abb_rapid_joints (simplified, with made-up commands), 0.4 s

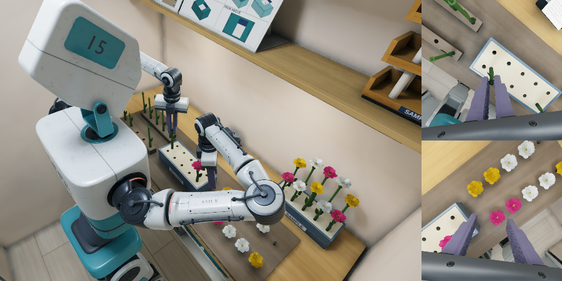R joints 118 50 -99 129 104 -94 125, 356 -208 205, 12 -12 -99, -74 -67 0, 58. L joints 123 28 -108 108 -63 81 -65, 393 93 216, 0 1 -100, 67 -74 0, 11. Torso joints 397. Base. Camera -104 -582 945, 55 49 -68, 72 -69 9
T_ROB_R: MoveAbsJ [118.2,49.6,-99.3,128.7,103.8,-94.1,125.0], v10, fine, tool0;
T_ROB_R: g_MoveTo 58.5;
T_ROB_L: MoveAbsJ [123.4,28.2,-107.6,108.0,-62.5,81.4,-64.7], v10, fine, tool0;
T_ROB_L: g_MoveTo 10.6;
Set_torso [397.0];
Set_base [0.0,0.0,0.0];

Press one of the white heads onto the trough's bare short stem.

T_ROB_R: MoveAbsJ [114.1,70.4,-104.6,135.4,92.2,-93.9,111.6], v300, fine, tool0;
T_ROB_L: MoveAbsJ [121.2,12.1,-104.3,98.9,-60.7,79.4,-57.6], v300, fine, tool0;
T_ROB_L: g_MoveTo 7.0;
Set_base [0.1,0.0,0.0];
